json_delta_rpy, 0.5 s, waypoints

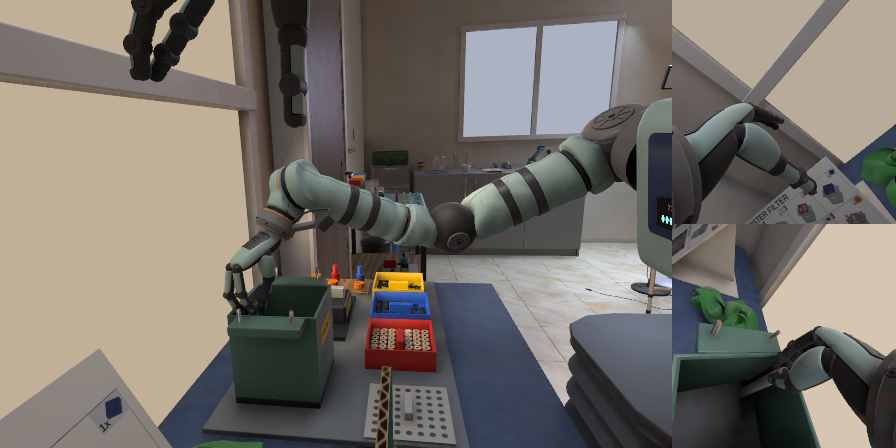R 646 -51 161, -2 9 -100, 72 69 4, 6, tips 13 27 104, 19 43 103, 5 50 106. L 537 241 444, 34 0 -94, -94 0 -34, 81, tips 13 10 103, 18 -89 104, 3 -90 105. Base. Camera 426 501 413, 15 -96 -22, -99 -15 -4

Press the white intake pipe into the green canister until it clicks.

{"right": {"position": {"x": 0.1, "y": -0.1, "z": -0.1}, "grip": 0.19, "thumb": {"thumb_x": -0.2, "thumb_y": -4.8, "thumb_z": -0.4}, "index": {"index_x": 0.0, "index_y": 3.9, "index_z": 0.0}, "middle": {"middle_x": 0.0, "middle_y": 3.6, "middle_z": -0.6}}, "left": {"position": {"x": 0.2, "y": 0.1, "z": -0.2}, "rotation": {"roll": 0.1, "pitch": 0.0, "yaw": 0.0}}, "base": {"forward": -0.1, "left": -0.1, "turn_left": 0.0}}
